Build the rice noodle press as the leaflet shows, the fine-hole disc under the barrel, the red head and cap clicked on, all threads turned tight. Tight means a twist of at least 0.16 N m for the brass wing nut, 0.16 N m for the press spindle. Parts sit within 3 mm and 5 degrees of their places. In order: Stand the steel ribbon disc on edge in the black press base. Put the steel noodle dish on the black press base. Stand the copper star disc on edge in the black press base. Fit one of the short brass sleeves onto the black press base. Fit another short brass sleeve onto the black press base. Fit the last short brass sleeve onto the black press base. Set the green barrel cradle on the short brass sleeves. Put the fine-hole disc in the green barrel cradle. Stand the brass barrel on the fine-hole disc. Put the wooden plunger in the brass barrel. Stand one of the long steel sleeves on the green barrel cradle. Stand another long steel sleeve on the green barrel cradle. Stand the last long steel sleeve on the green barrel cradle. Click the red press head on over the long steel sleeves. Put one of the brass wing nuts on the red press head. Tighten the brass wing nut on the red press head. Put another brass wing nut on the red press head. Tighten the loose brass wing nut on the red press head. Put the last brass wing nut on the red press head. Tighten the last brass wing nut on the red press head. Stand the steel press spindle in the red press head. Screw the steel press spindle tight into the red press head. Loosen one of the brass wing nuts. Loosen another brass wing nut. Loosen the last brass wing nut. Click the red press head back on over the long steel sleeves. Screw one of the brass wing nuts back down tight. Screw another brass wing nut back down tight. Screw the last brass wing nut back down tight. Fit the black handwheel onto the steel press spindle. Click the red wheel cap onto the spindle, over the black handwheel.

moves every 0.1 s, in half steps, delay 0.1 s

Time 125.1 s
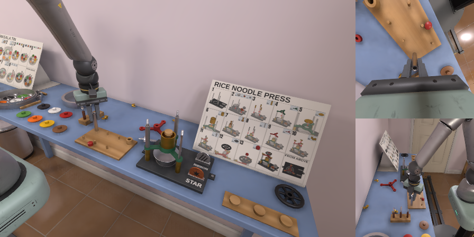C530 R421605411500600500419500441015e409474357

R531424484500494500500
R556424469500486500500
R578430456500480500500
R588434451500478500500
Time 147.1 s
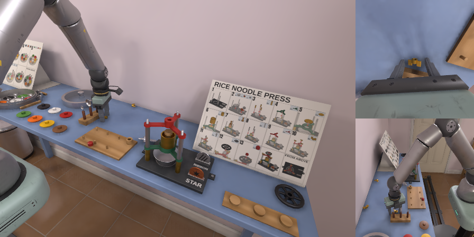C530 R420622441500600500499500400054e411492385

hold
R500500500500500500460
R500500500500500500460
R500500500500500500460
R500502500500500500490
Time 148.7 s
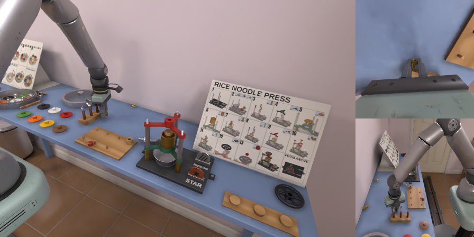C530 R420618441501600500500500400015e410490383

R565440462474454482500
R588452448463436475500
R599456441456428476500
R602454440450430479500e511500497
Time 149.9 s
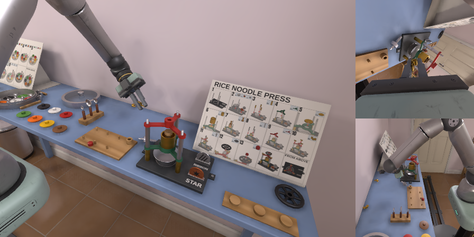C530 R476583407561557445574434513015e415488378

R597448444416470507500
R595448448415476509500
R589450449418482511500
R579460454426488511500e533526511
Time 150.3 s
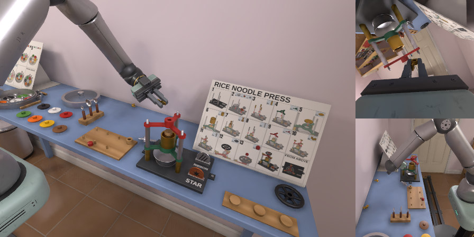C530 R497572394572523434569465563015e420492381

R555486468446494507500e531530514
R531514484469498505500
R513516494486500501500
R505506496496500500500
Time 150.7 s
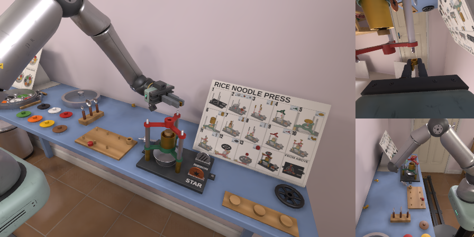C530 R510568387575501433567499575015e426498384

R501502498
hold
hold
hold
R499508502501500503500
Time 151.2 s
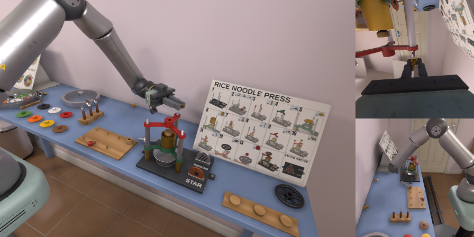C530 R510569387575499433567500575015e427499385

R499516502504500505500
R500516500
R500512500
R500508500
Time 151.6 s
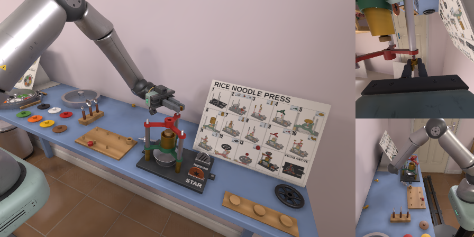C530 R510572387575502433567500575015e428500385

hold
hold
hold
R499506502
R499512502
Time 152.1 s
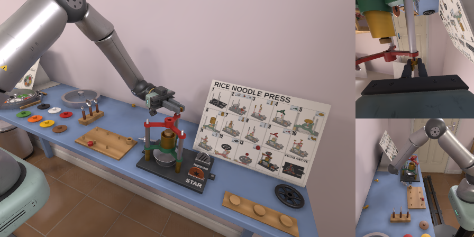C530 R510572387575502433567500575015e428500386

R499512502
R499506502500500500521
R499502502
hold
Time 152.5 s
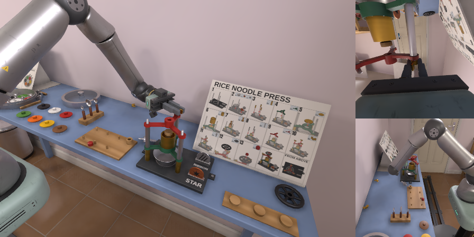C530 R510574387575502433567500575023e428501387

hold
hold
hold
R496500502508500510500
R491500506518500520500
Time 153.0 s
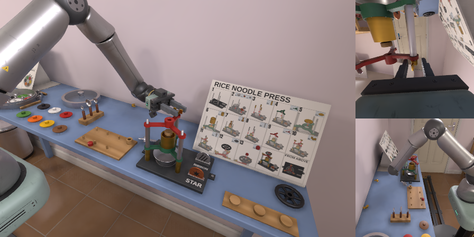C530 R510575387575503433567500575036e428501387

R484498511530500535500
R480498518541500548500
R477498519547500554500
R477500519550500556500
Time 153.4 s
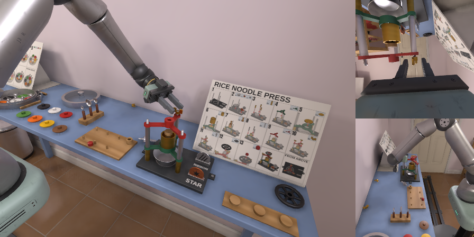C530 R507574390568541439567501575036e427490376

R479502520550502556500
R481500516550502556500
R486502512551500559500
R491500506550500556464
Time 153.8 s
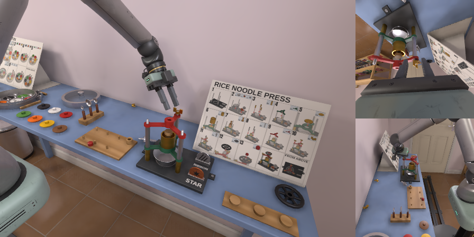C530 R502574394541584463567500574036e427480358

R498500503546500551500
R501500503542500547500
R501500498530500535500
R499502497519500523500
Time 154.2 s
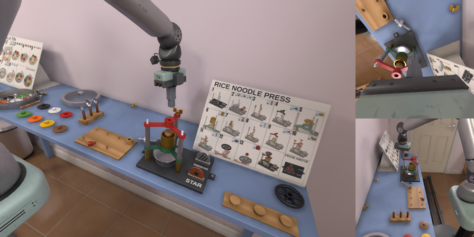C530 R502574395508600494567499575000e434479345

R498502499509500512500
hold
R500502500
hold
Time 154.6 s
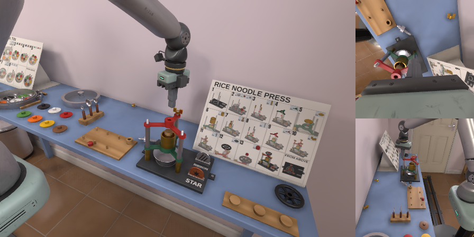C530 R501574395500600500566500575000e437480342

hold
hold
R529502502
R556502501
R560502482
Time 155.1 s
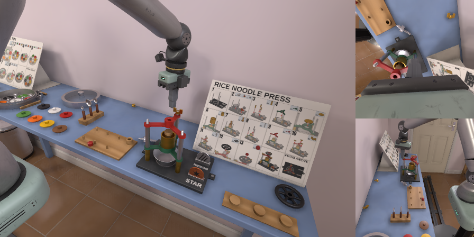C530 R503574395500600500566500575000e439481343

R542500462500502500500
R511498451
R482500452
R459500468
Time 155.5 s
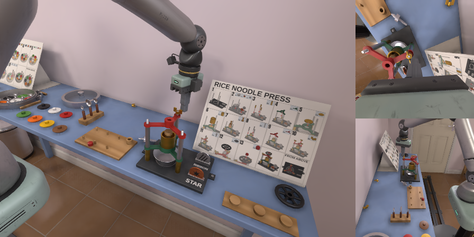C530 R512574389500600500567500574000e443483341

R447500491
R454502526498502499500
R472500546e497502512
R503500553
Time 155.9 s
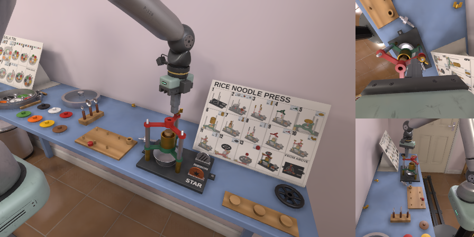C530 R503575386500600500568500573000e436478339

R532500543
R549502520502500501500
R552502492
R537500462
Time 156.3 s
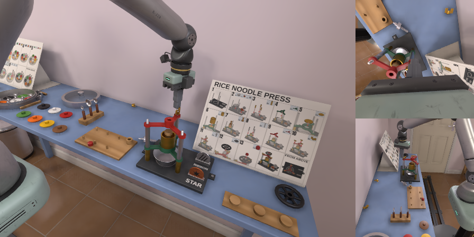C530 R508575395500600499568501573000e442483342

R514500446501502498500
R481500451
R457500467
R447500498
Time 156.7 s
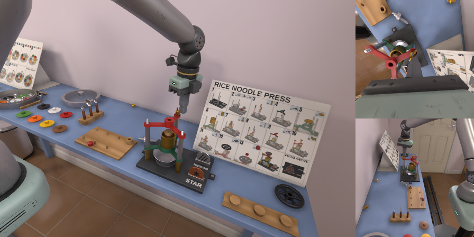C530 R510575386500600500569500573000e441481338

R453500528
R477502549
R505500554
R534502540500502500500
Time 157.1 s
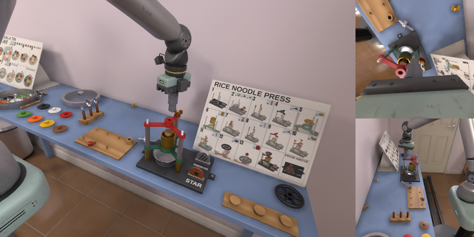C530 R502575390500600500569500573000e437479339

R551502519
R550502486
R535500458
R508500444500502500500
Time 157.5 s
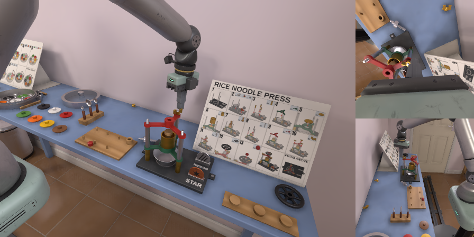C530 R510575394500600500569500572000e443484342

R480500448
R457500471
R446500500
R457500532
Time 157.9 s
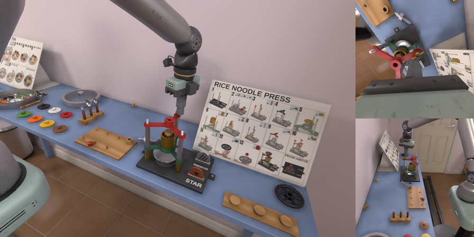C530 R508575384500600500570500571000e439480338

R477500549
R508500552500502500500
R537502539
R551502512
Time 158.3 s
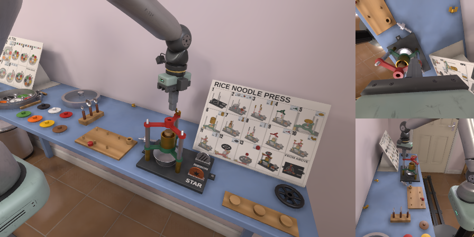C530 R503575392500600499571500571000e438480341

R551502482
R531500456
R505500445
R474500454500502500500
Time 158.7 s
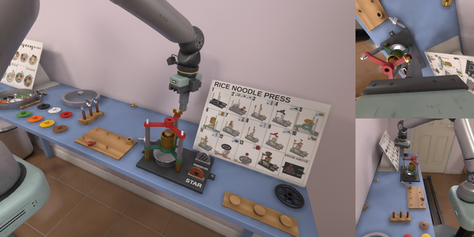C530 R512576391500600500571500571000e444484341

R454500472
R449500504
R457500532
R482500550
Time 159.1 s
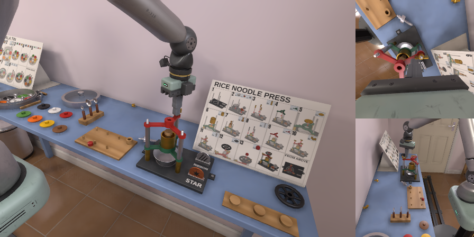C530 R505576385501600500572499570000e437479338

R512500554500502500500
R539500536
R548500517
R512502507
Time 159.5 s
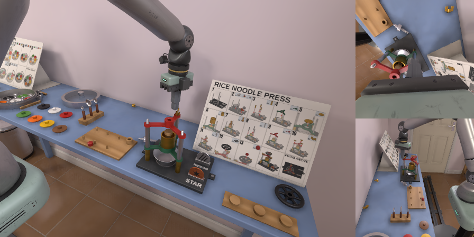C530 R506575395500600500572500569000e440482343

R471502513
R467498513
hold
hold
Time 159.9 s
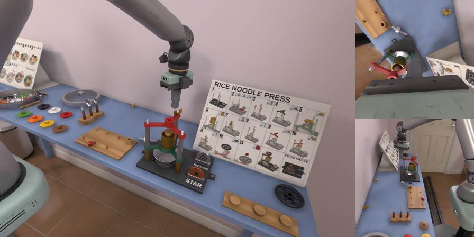C530 R504576397500600500572500569000e440482344

hold
R500500500500500500540
R500500500500500500540
R500500500500500500540
R500500500500500500540
R500500500500500500540
R500500500500500500540
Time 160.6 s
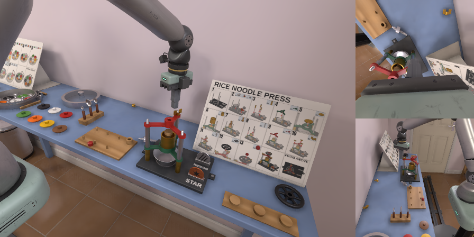C530 R504576397500600500572500569000e440482344

R500500500500500500535
hold
R501500498
R506504487
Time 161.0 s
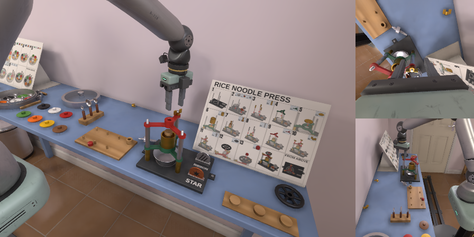C530 R504576397500600500572500569050e440482344

R510506476
R513508468
R513508468
R508506479
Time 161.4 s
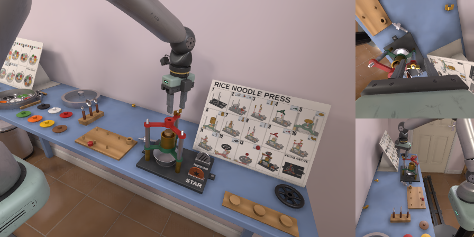C530 R506577392500600500572500569050e440482342

R504502493
hold
hold
hold
R500500500500500500460
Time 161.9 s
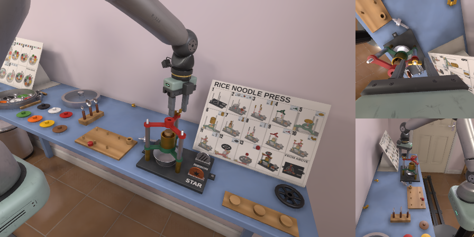C530 R507578390500600500572500569050e441481341

R500500500500500500460
R498500499500500500464
hold
R498500499500518500500
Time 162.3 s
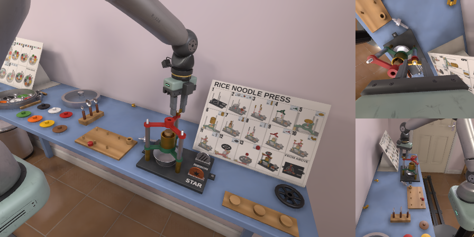C530 R507578390500600500572500569035e441481341

R498500499500550500500
R498500499500572500500
R498500499500580500500
R498500499500582500500
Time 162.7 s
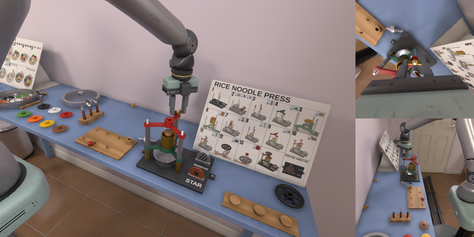C530 R507578390500600500593500536035e440481342

R498500499500580500500
R498500499500568500500
R498500499500548500500
R498500499500534500500
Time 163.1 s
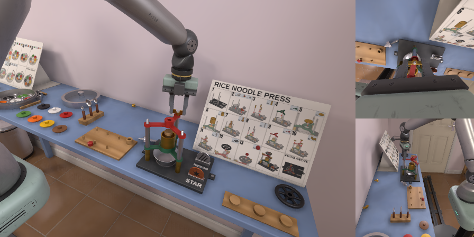C530 R507578390500600500599500484035e438481346

R498500499500530500500
R498500499500530500500
R498500499500530500500
R500500500500524500500
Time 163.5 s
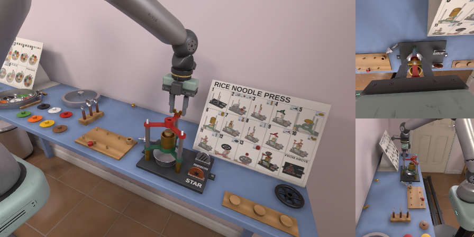C530 R507578390500600500593500463035e437481347

hold
hold
R500500500500504500515
hold
